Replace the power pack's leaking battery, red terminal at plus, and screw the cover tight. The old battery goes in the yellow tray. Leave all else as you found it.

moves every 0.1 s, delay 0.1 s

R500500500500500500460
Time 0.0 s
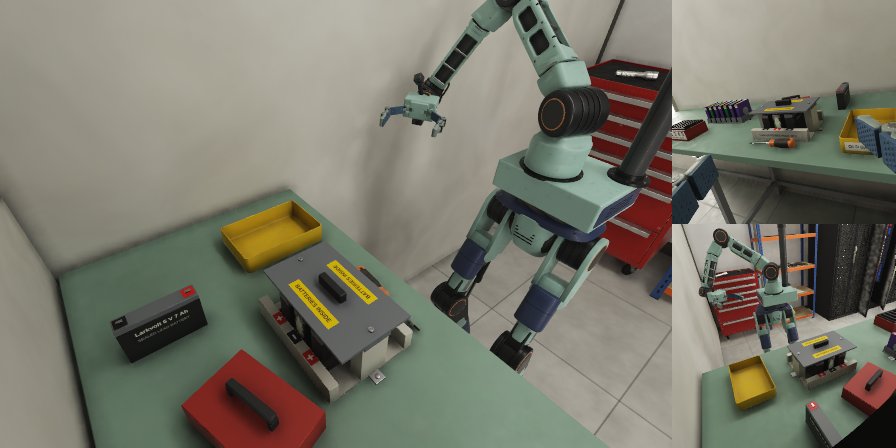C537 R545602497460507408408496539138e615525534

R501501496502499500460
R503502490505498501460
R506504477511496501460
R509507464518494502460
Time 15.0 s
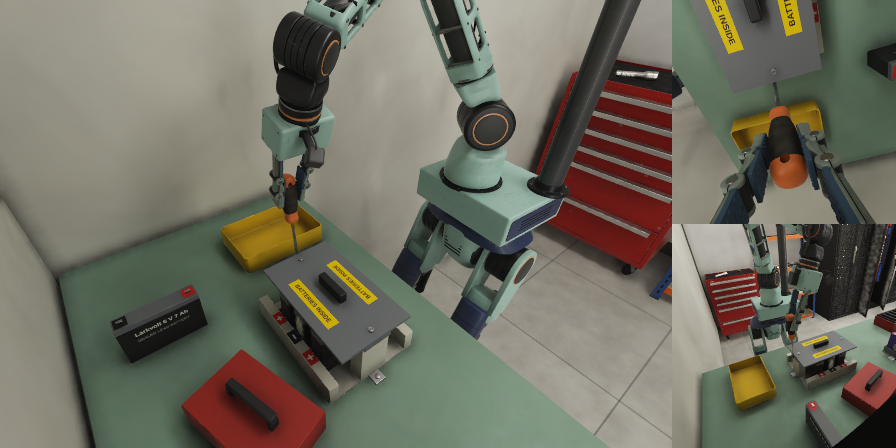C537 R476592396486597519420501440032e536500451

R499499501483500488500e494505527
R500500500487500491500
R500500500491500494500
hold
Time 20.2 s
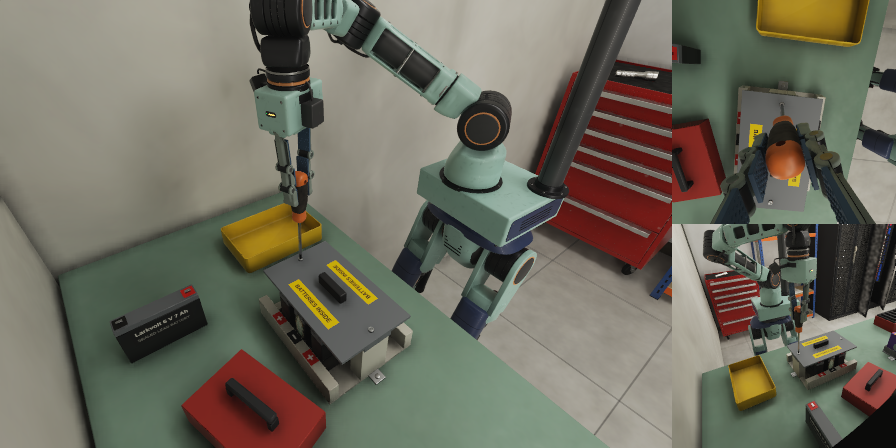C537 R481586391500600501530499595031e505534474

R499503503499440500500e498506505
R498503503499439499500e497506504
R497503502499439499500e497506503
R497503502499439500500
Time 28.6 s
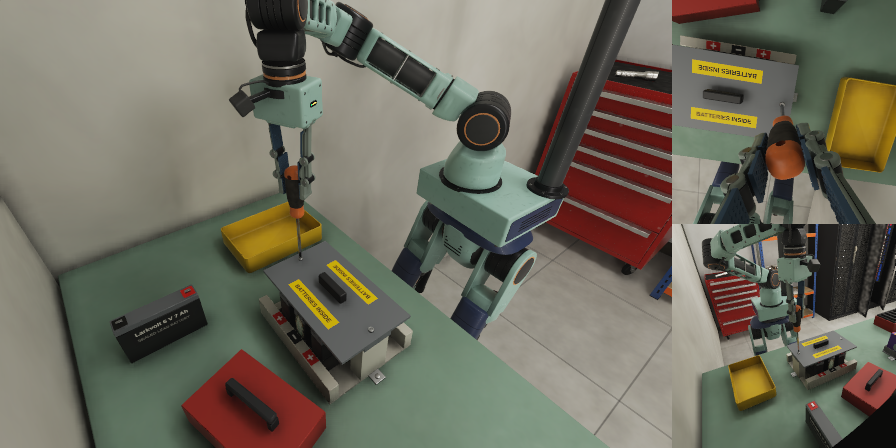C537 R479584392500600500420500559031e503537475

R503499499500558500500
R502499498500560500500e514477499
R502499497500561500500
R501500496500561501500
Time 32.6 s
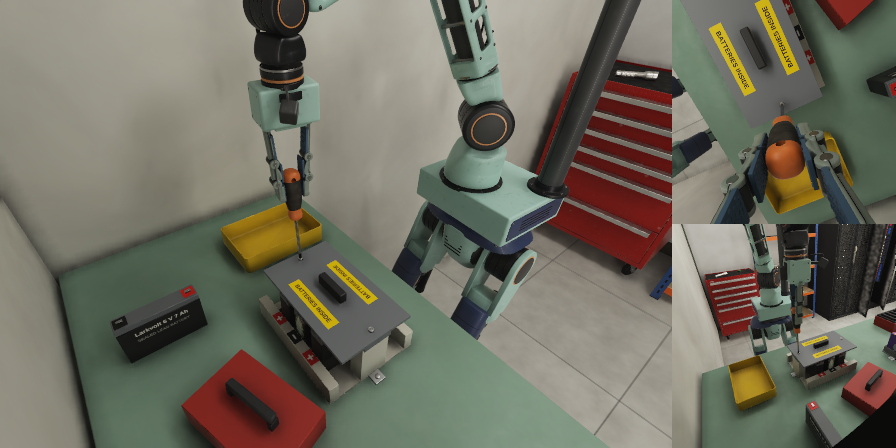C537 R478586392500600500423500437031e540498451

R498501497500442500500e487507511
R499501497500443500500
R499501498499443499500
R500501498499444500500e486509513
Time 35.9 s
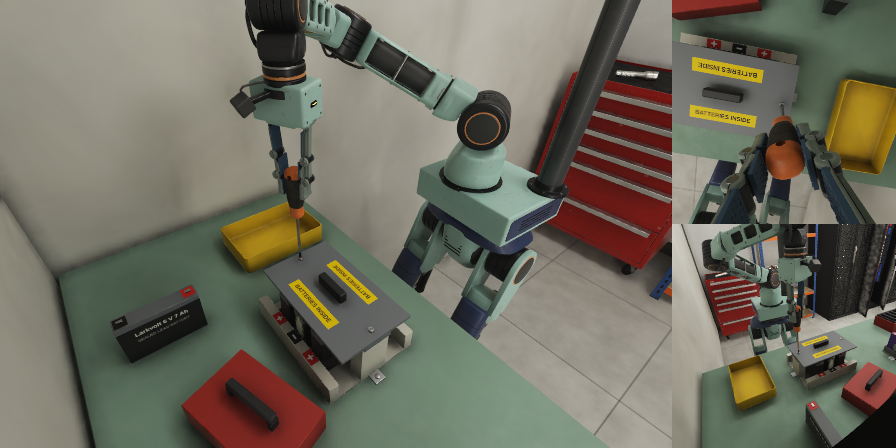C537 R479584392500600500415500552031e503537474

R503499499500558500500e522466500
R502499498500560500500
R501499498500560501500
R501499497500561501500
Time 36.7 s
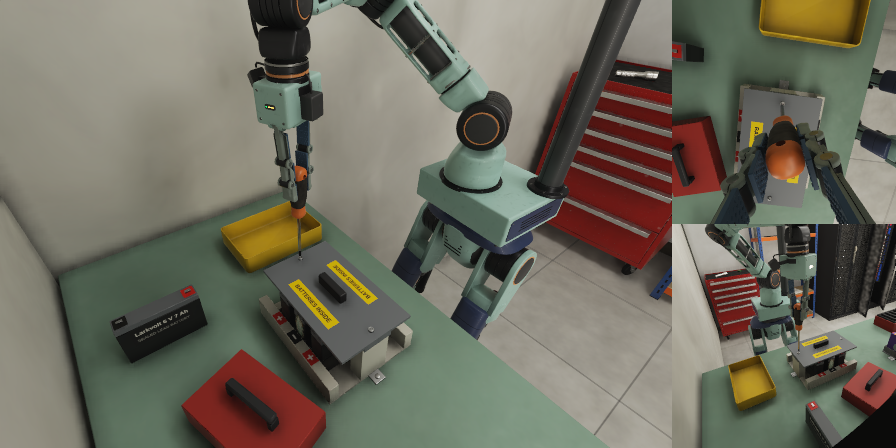C537 R480584390500600500567500574031e520514469

R498499498501560500500
R497499499500560501500
R497499499500561501500e518484486
R497499499500560501500
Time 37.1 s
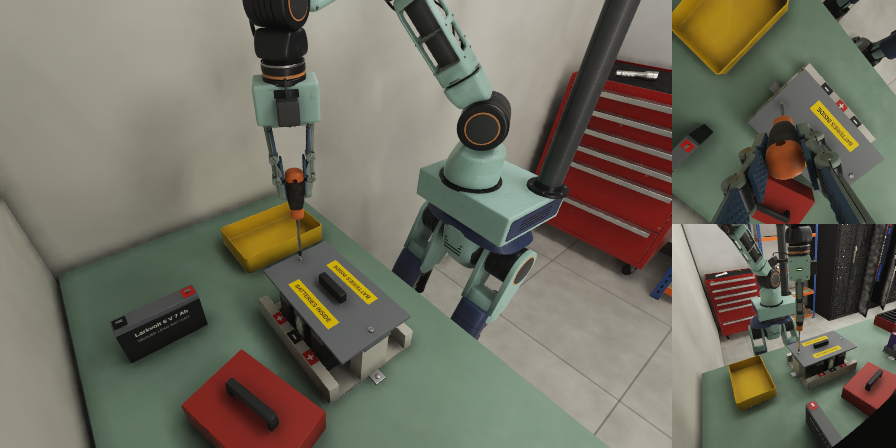C537 R479584390500600500600500494031e528506463

R496500501501559500500
R497500502501560500500e513490486
R497500502500560501500
R497500502500561501500
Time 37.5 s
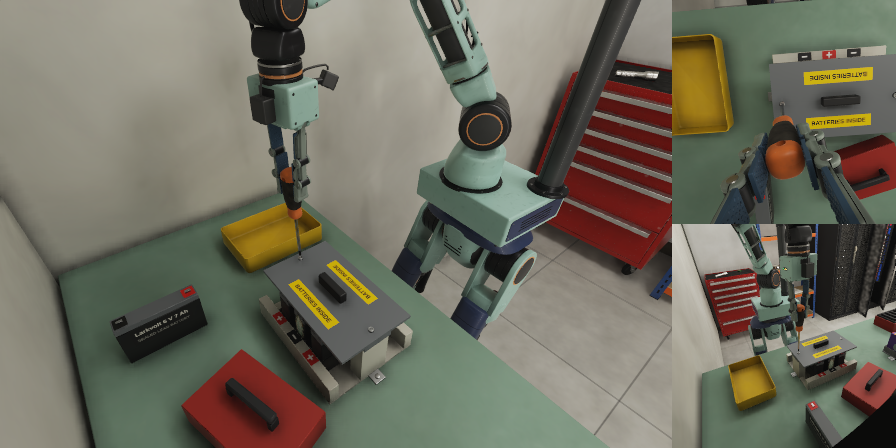C537 R478584390500600500558500418031e534501456

R499499503500560500500e512493489
R500499503500559500500
R500500504501559500500
R501500503501561500500e510495491
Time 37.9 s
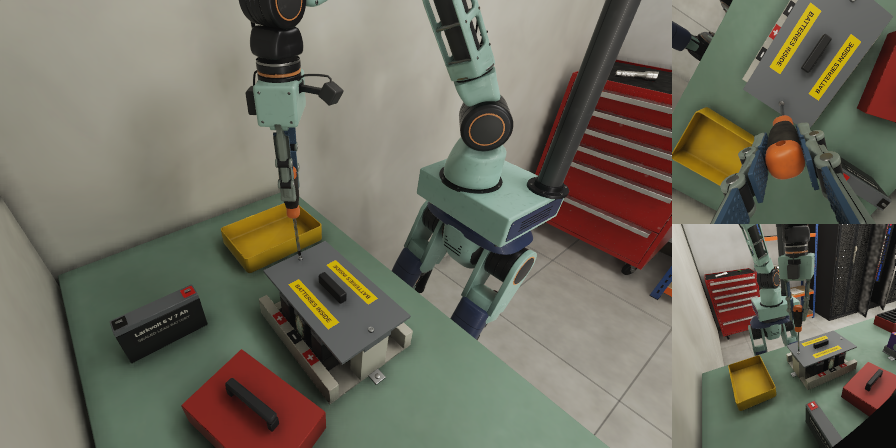C537 R477584391500600499472499404031e540498451

R501500503501560501500
R501500504501560501500
R503499502500560501500
R503499501500560501500e508497495
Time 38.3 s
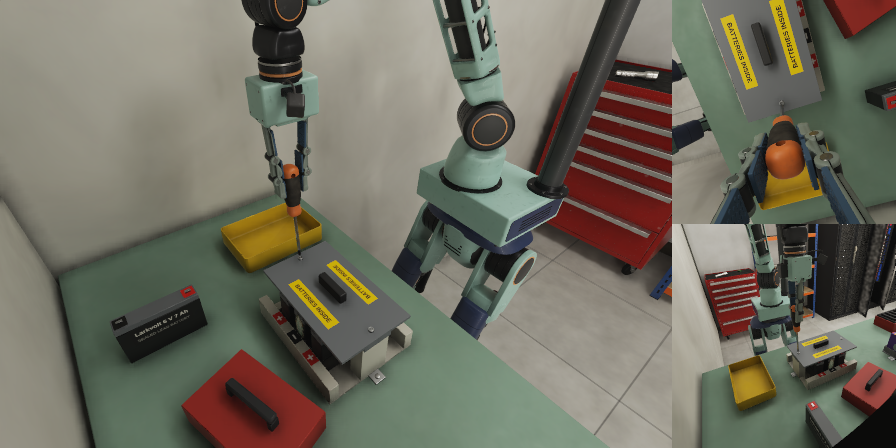C537 R478584392500600500407500462031e544496447

R503499501500559500500
R503500501500556500500
R502503500501536500500
R501505500
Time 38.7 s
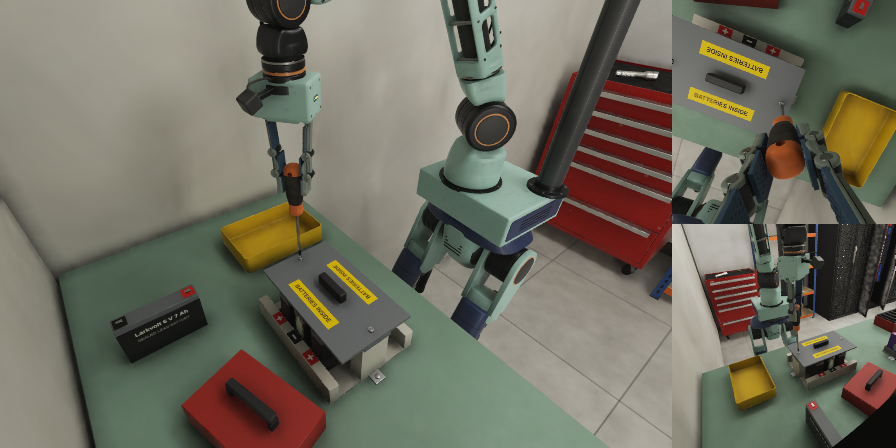C537 R479584393500600500410500543031e547495445

R500506500
R500504500499500500500
R500502501
hold
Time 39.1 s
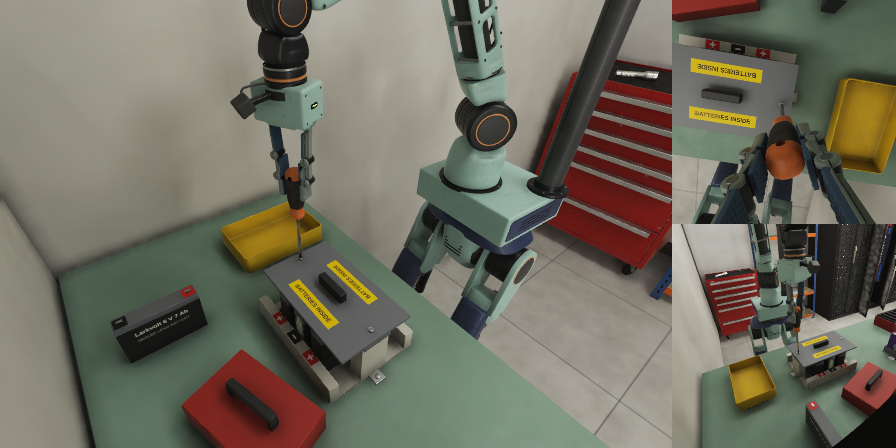C537 R479586393500600500412500547031e546495445

R500501500501500500500
hold
hold
R498501501500476500500
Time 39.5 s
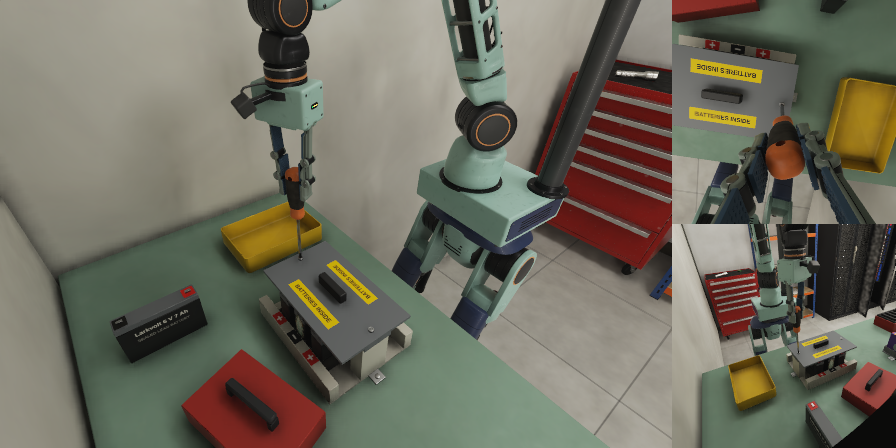C537 R479586392500600500412500547031e546495445

R497501500500453500500
R496501499500443500500e491503508
R497501499500443500500e490504509
R497501499500443500500
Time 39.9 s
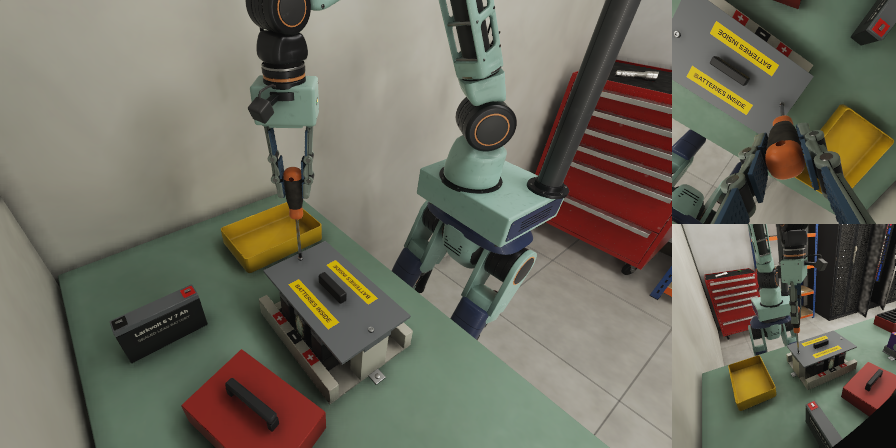C537 R478586392500600500401500483031e543497448

R497501498500443500500
R498501497500443500500
R498501498500443500500e488505510
R499501498499442500500
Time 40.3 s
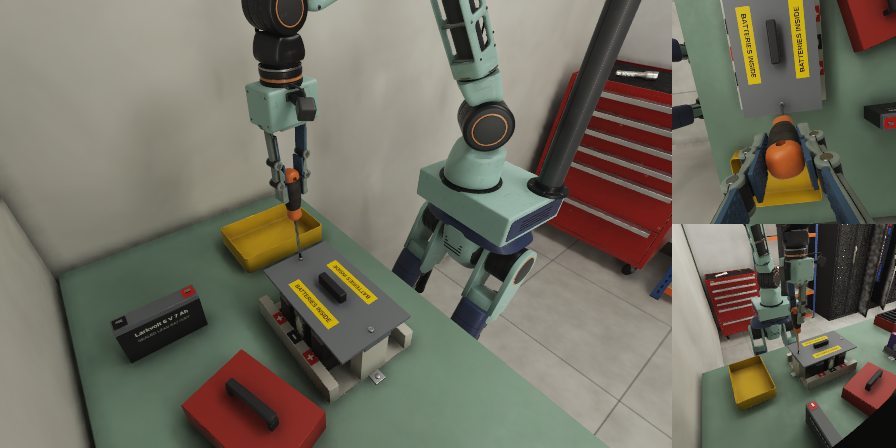C537 R478586391500600500447500415031e539498451

R499501498499443499500
R500501497500443500500e488507511
R501501497500442500500
R502501498500442500500
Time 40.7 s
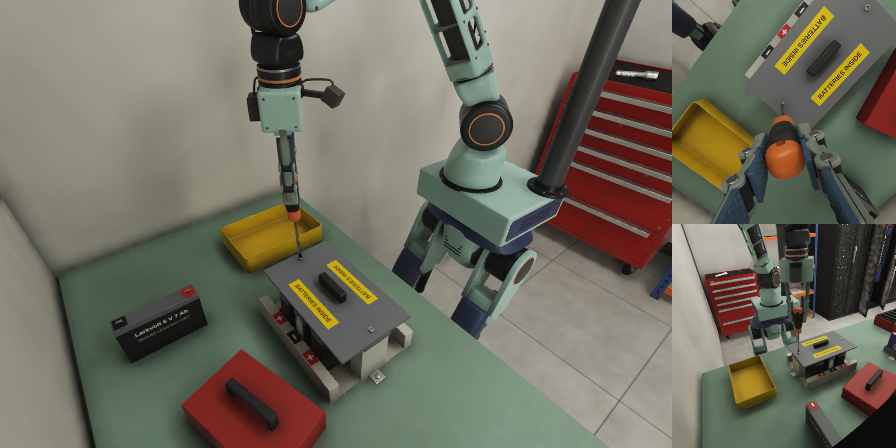C537 R478586390500600500528500404031e534501456

R502501498499443500500e486510514
R502501499500443500500
R502501500499443499500
R502501500499442499500e483514516
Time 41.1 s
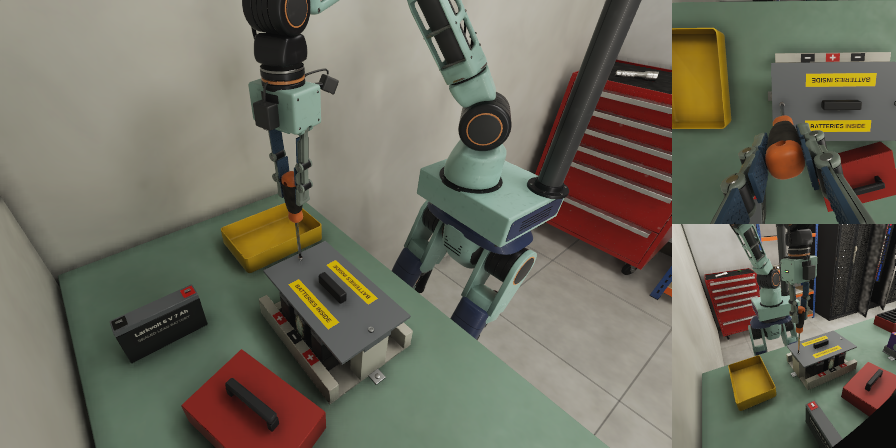C537 R479586389500600500590500457031e529505461

R503501501500443500500
R503501501500443500500e482517516
R502501502499444499500
R501501503499443499500
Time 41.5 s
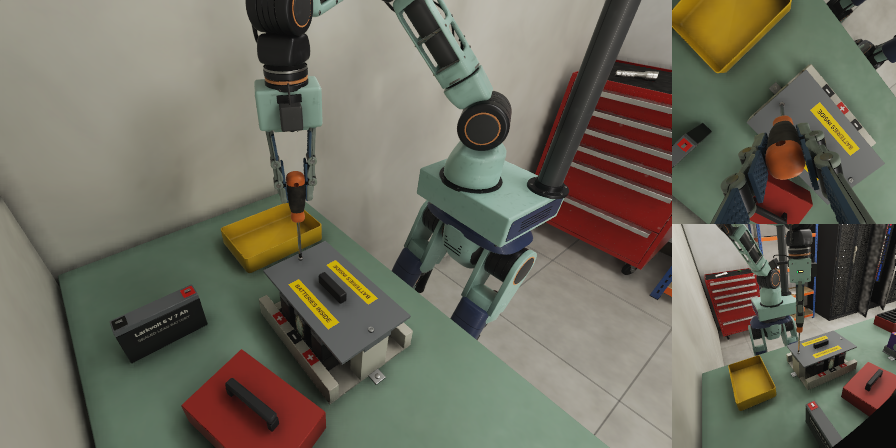C537 R480586390500600501592500539031e521512468

R501501503499443499500e482521514
R501501503500443500500
R500501503500443499500
R499501503500443499500e481525510
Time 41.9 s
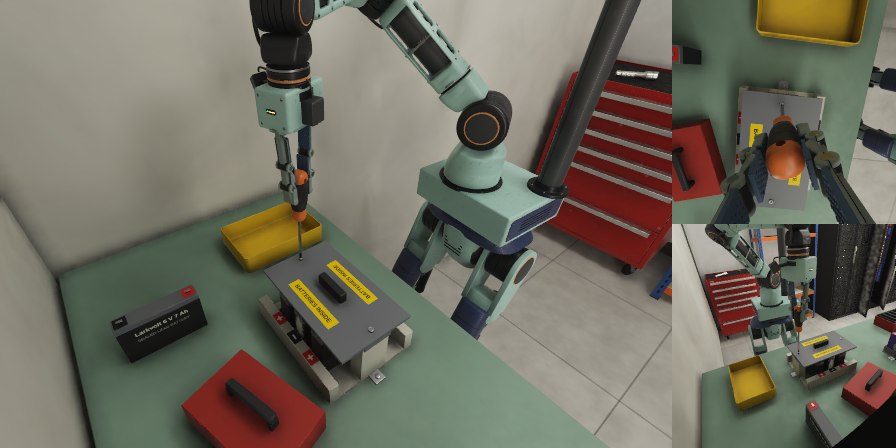C537 R481585391500600501532499595031e514520472

R498501503499443499500
R498501503499444499500
R498502502500443500500e485524504
R498502501500443500500
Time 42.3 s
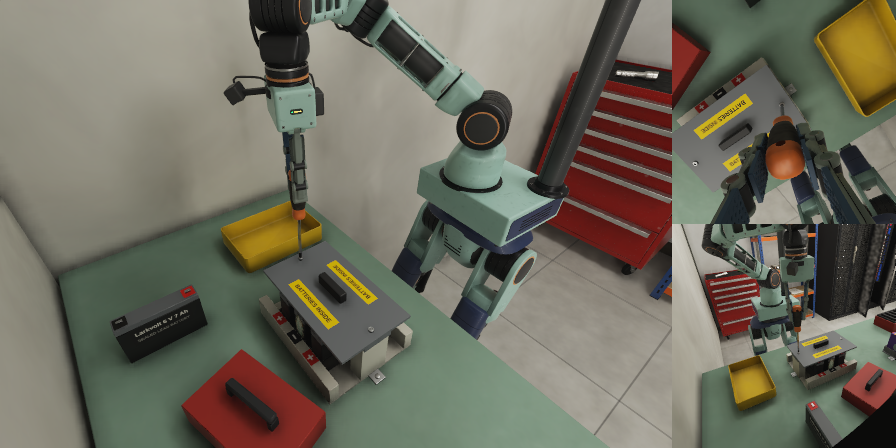C537 R480585392500600500450500587031e507531475

R497502501500447500500
R497502501500467499500
R499502500500488500500
hold
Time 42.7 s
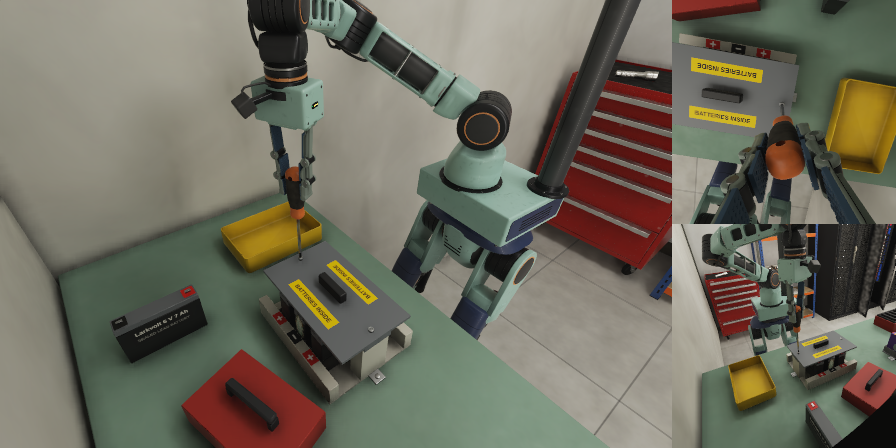C537 R479585393500600500409500542031e504536475

hold
R499497500500504500500
R500494500500510500500e502497499
R502494499500529500500e506489499
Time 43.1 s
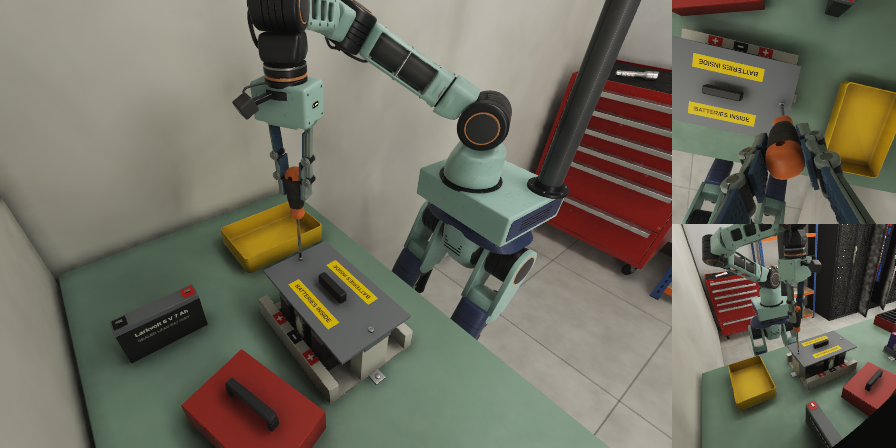C537 R479585393500600500411500545031e504535475

R503497498500549501500e512480499
R503499498501559501500
R503499498500560500500
R501499498500560500500e516478496
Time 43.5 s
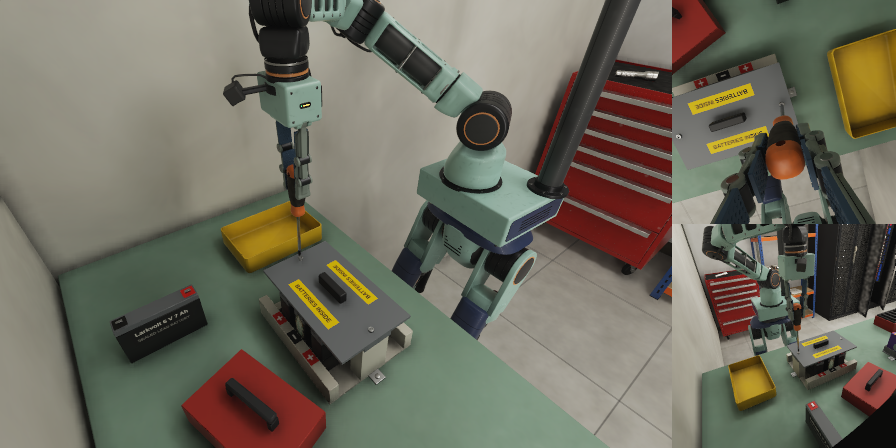C537 R480584392500600501462499593031e511525474

R501499498500560500500
R500500497500559501500
R500499497501560501500e518478490
R499499497500559500500
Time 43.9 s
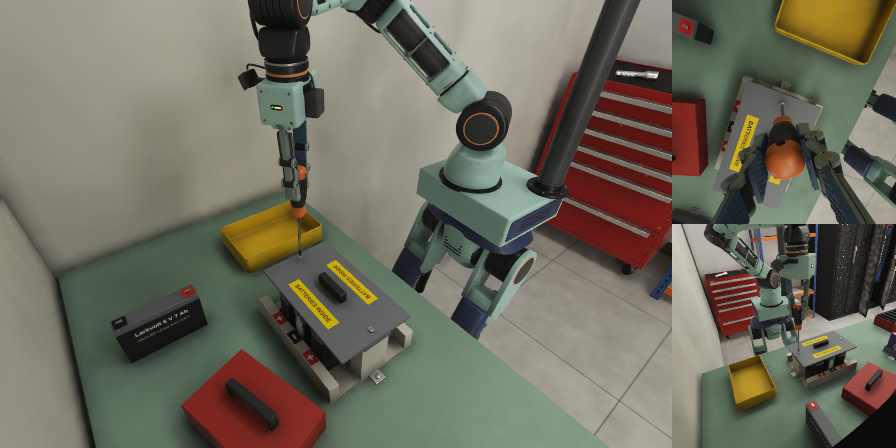C537 R481584391500600500548500588031e518516470

R498500497500561500500
R498500498500560500500e518481486
R497499498501560501500
R496499499501559501500e516485486
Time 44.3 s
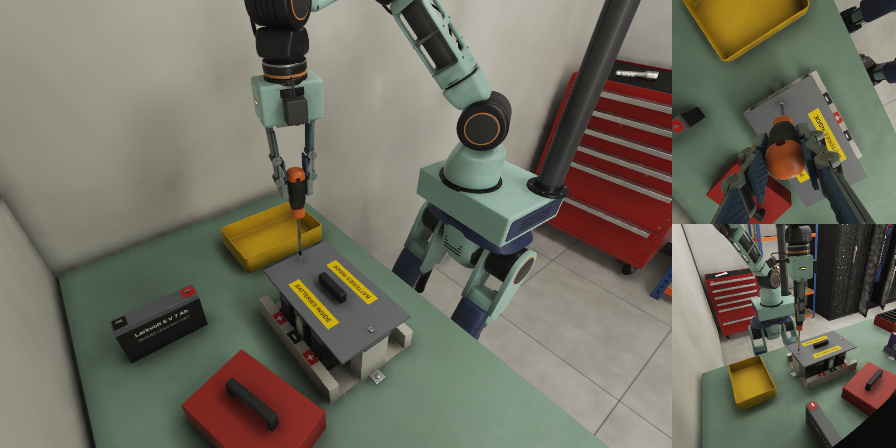C537 R480584390501600500599499517031e526508464

R497499499500561501500e516487486
R497500501500561500500
R497500501500561500500
R497500502500559501500e514490487
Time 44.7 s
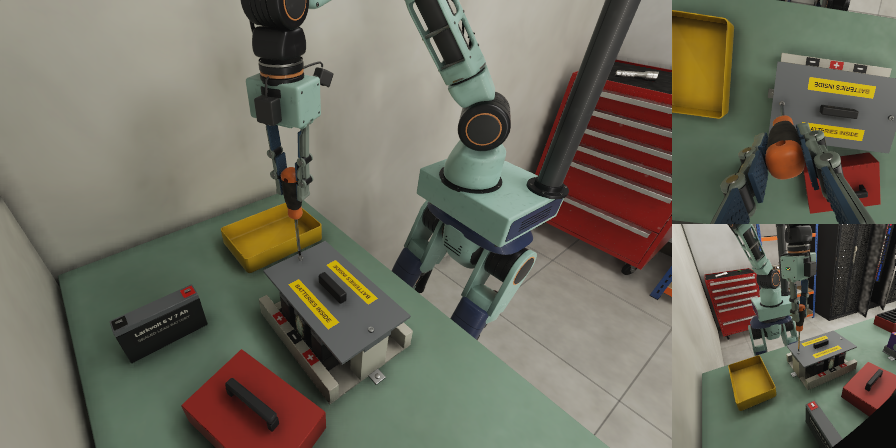C537 R478584390501600500574499433031e533502458

R498499502501559501500
R499499504501560500500
R499499503500560501500e512493490
R500500503500560501500
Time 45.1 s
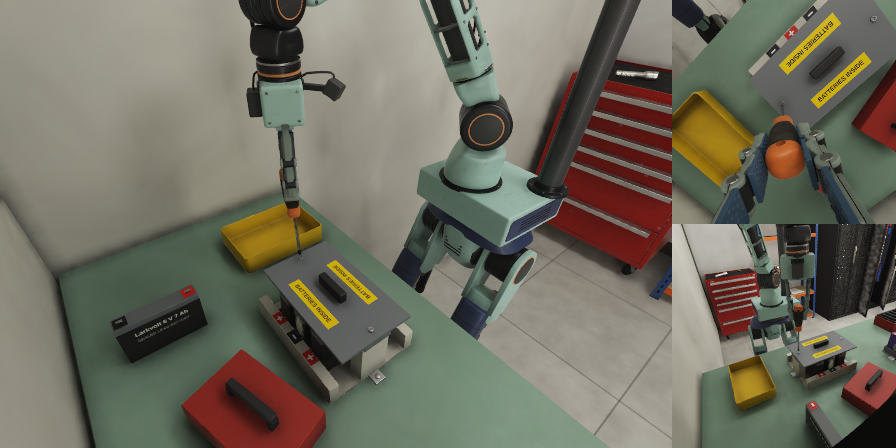C537 R477583391500600500494500400031e538499453

R501500504500559500500
R501500503500560500500
R502500503501560500500
R502499503501559501500e508496494
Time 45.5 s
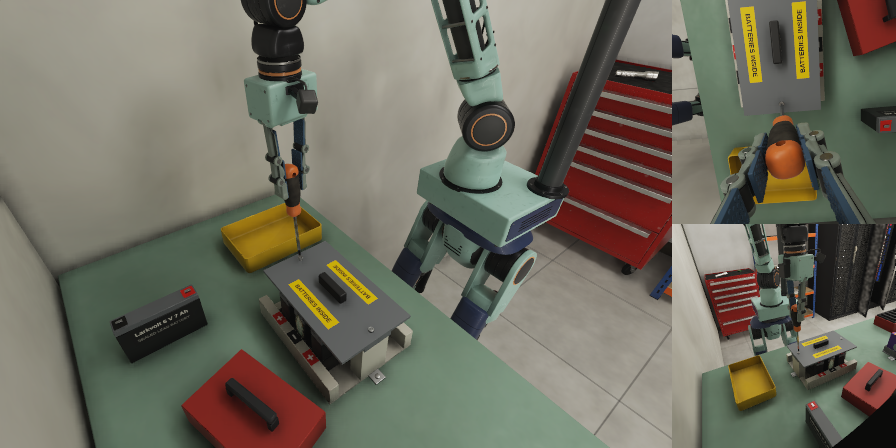C537 R478584392500600500418500442031e543497448

R503499502501560501500
R503500501500559500500
R503501500500557500500
R502502500501535500500
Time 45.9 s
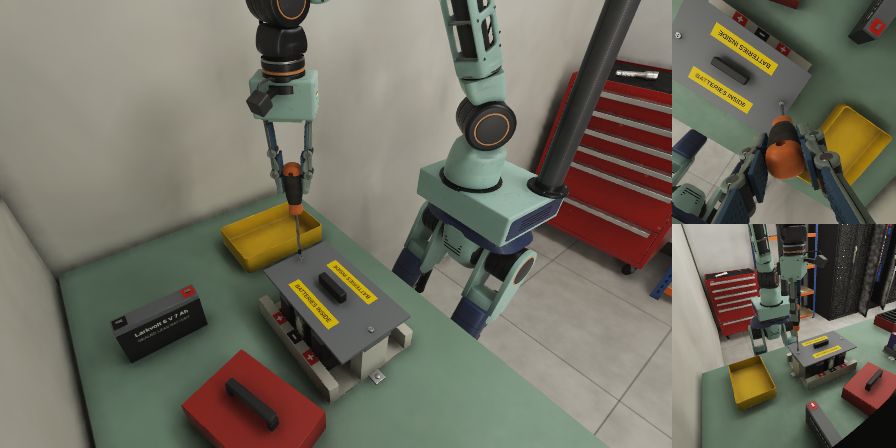C537 R479584393500600500404500526031e546495446

R501504500
R500505501500502500500
R500505500
hold
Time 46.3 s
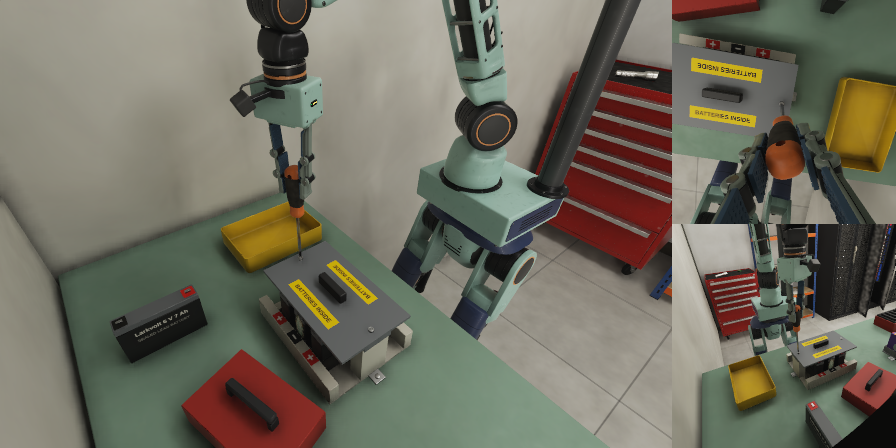C537 R479585393500600500412500547031e546495445

R500501500
hold
hold
R498501500500476500500
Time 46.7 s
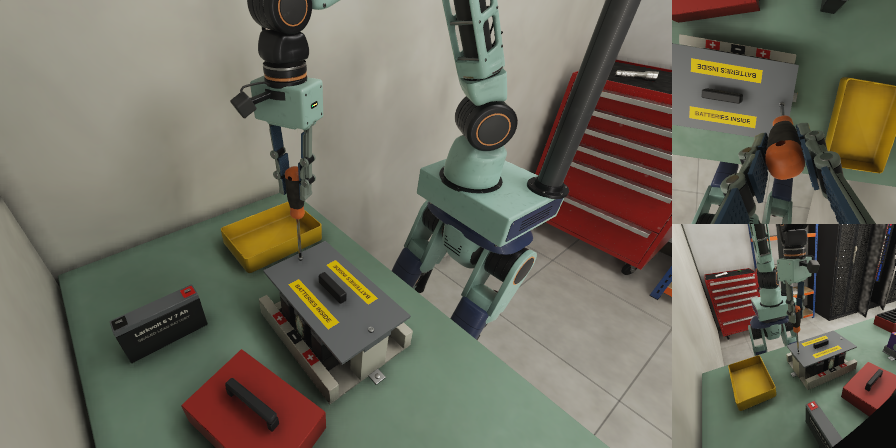C537 R479586393500600500412500547031e546495445

R497501500500452500500e492503507
R497501500500444500500
R497501499500442500500
R497501499500442500500
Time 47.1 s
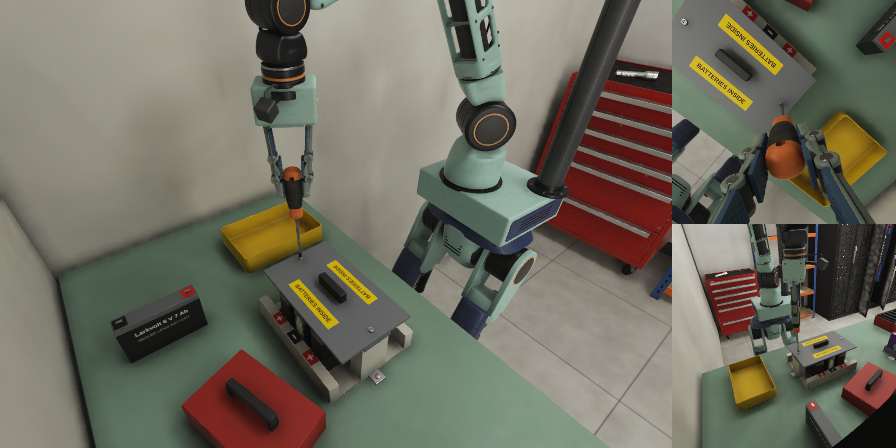C537 R478585392500600500404500473031e543496448

R497501498500442500500e489505510
R498501498500441500500
R498501498499441499500
R499501497500441499500
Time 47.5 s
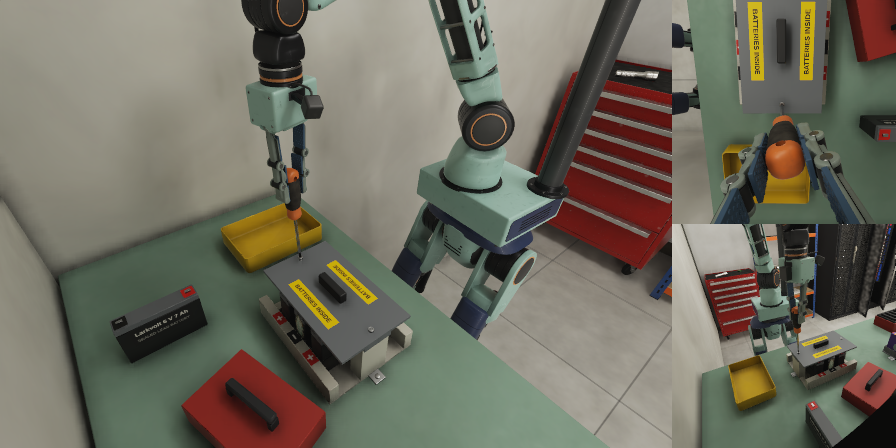C537 R477585391500600500458500409031e539498451

R500501497500445500500e488506511
R500501498500466500500
R499501500499487500500
hold
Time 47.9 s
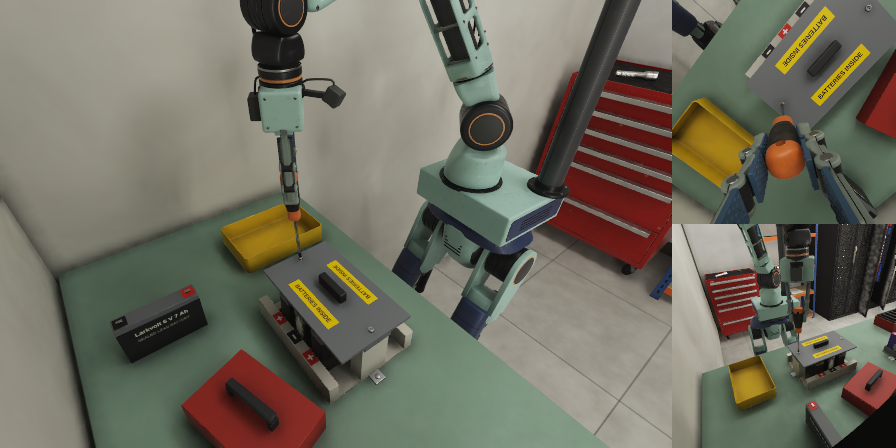C537 R477585390500600500509500400031e536500454

hold
R500496500500503501500
R500491500500506500500
R501489498500507500500
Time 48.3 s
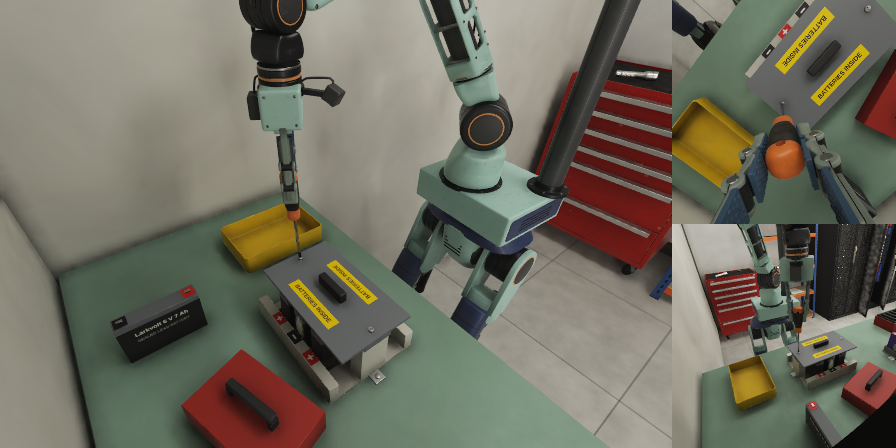C537 R477584390500600500505500400031e537500454

R504490495500507500500
R510490488500514500500
R516489480500524500500
R524490470501535501500
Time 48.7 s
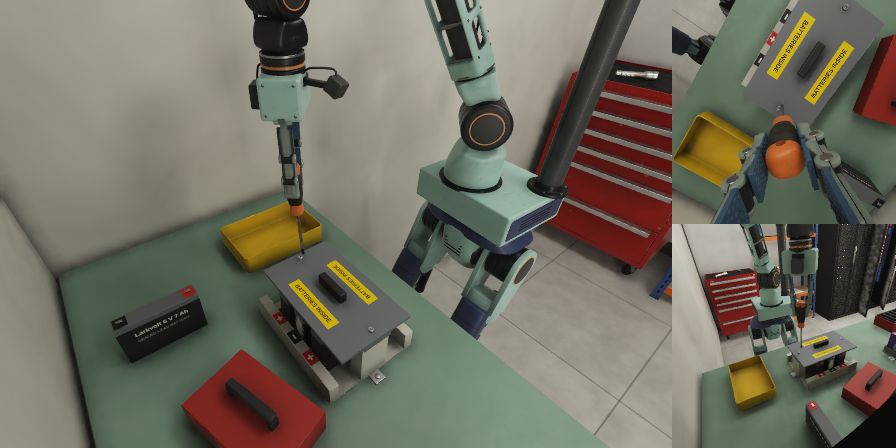C537 R481580386500600499483499401031e540498451

R531493463501543501500
R534497460500547500500e509497480
R534499459499548500500e506499481
R534501459500548500500e505501479
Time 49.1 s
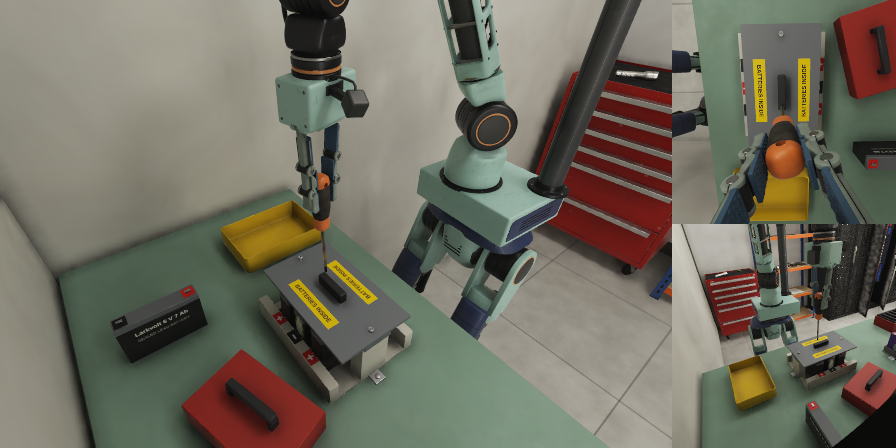C537 R495578369500600500426500433031e544497442

R535501459500548500500e505502477
R531502464500543500500e504502480
R526503469499537501500e503502482
R518504478499527501500
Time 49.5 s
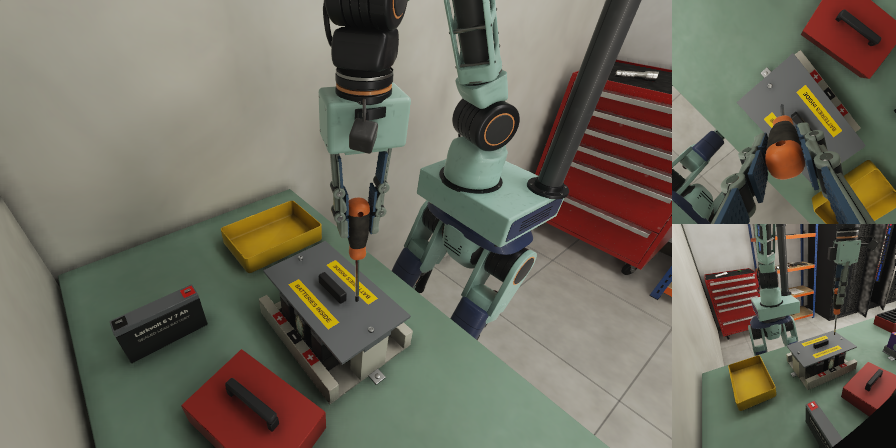C537 R509579353500600501400500491031e545498432

R510503487500516500500
R504501495499508499500
hold
R500500501500501500500
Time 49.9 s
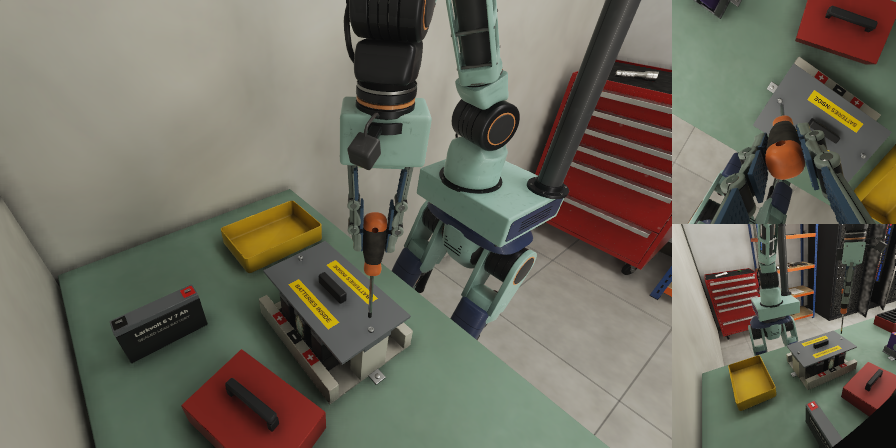C537 R512580350500600500400500506031e546498430

hold
hold
R501502498
R503505496
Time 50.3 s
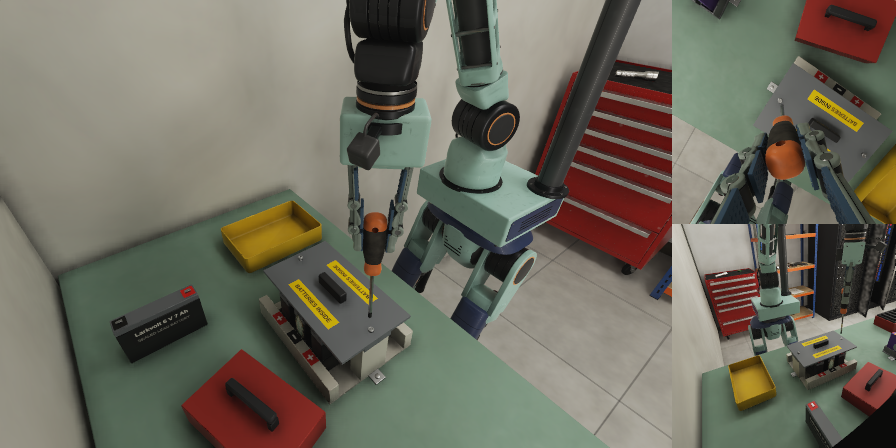C537 R512580350500600500400500507031e546498430

R503508497
R501510499
R500510500
R500509500
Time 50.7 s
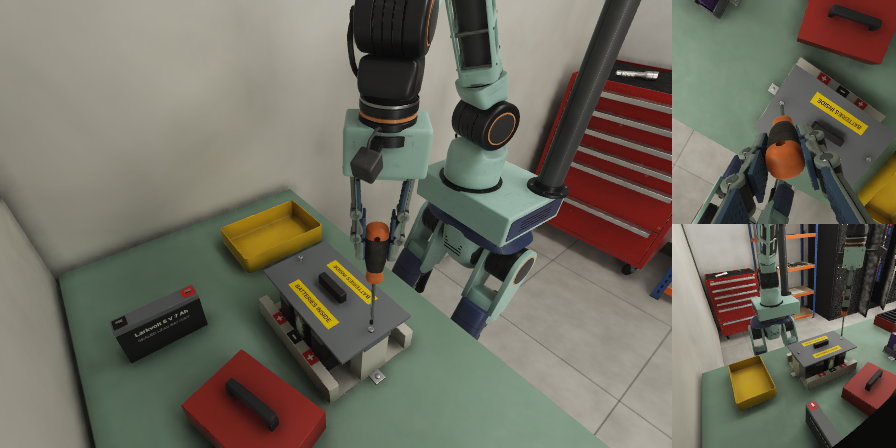C537 R513584349500600500400500507031e545499429

R501508500
R500507500500496500500
R499504499500475500500
R497503499500452500500e488505504
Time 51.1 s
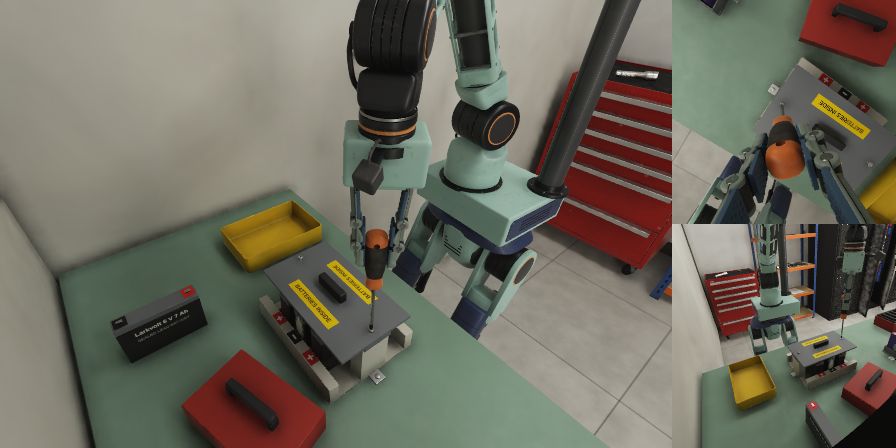C537 R513586349500600500400500492031e544499429

R497503498500441499500
R496503498499439499500
R497503497499439499500e482508505
R498502496500439500500
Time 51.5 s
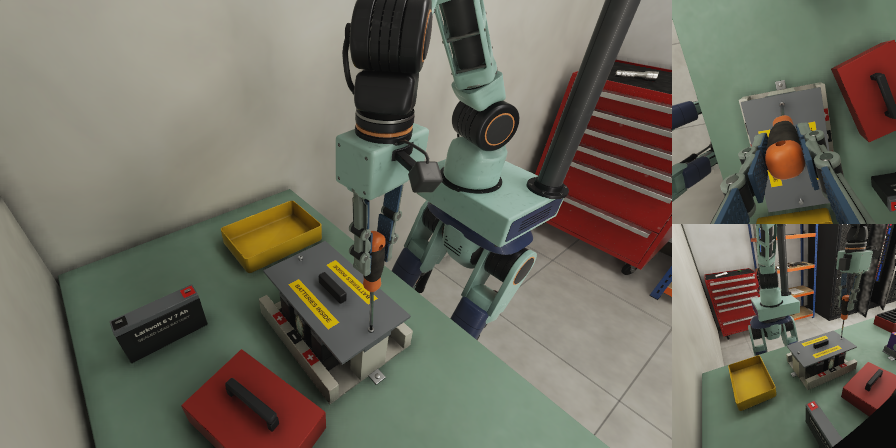C537 R512586348500600500443500418031e537502431

R499502496500439500500e480510504
R500502496499440499500e480511505
R500502497499439499500e480512505
R501502497499439499500
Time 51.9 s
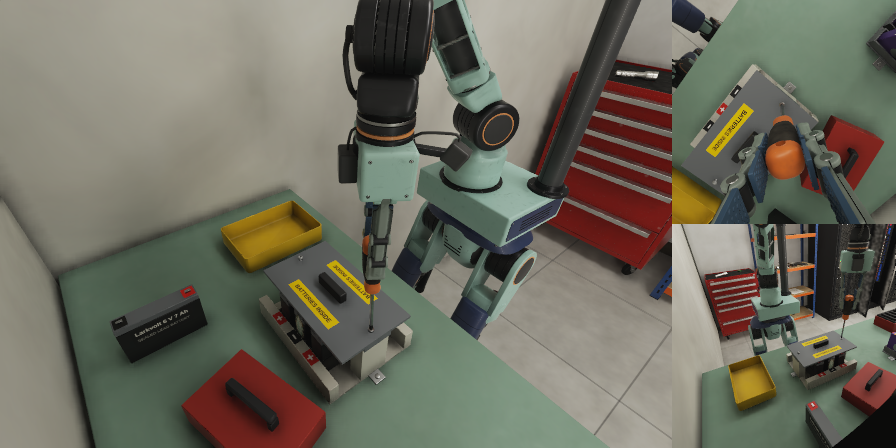C537 R512586346500600500528500404031e529507432

R502502497499438499500
R502502497499440499500e479516504
R502502498499439499500
R502502499499439499500e478518505
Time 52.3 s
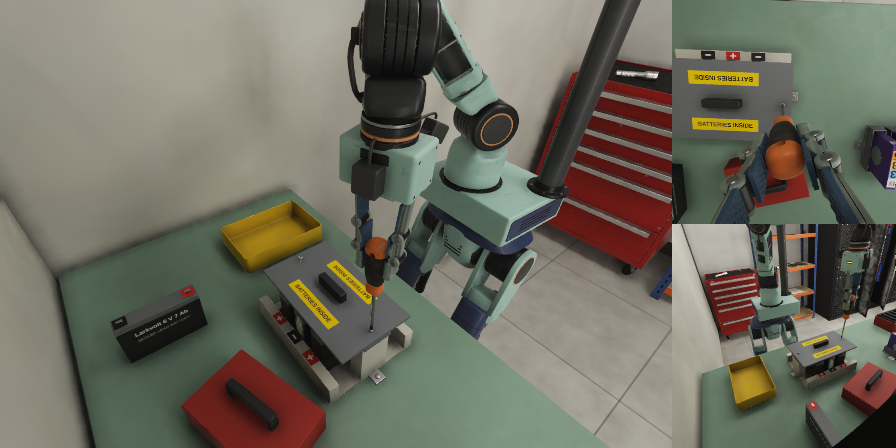C537 R513586346500600501593501463031e521513433

R503502500499439499500
R502503500499440499500
R502503501499439498500e480520504
R502503502499439498500
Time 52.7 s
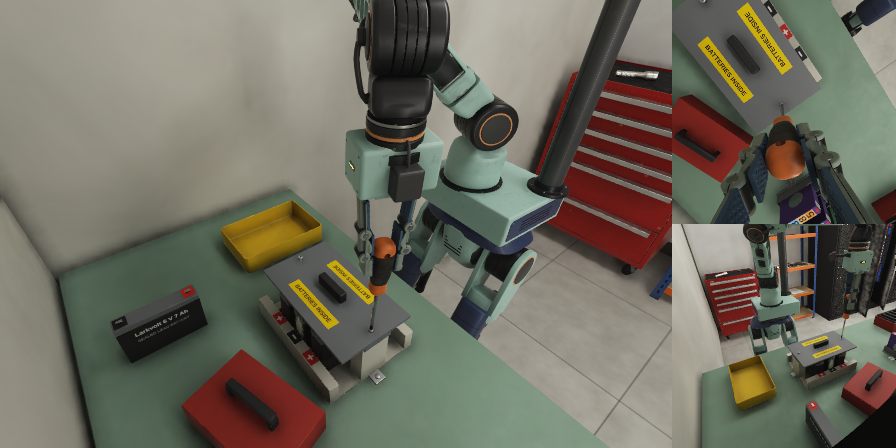C537 R515586346500600501587500549031e514520433

R501503502499439499500e481522504
R501503503499439499500
R499503503499440498500e483523503
R499503503499440498500
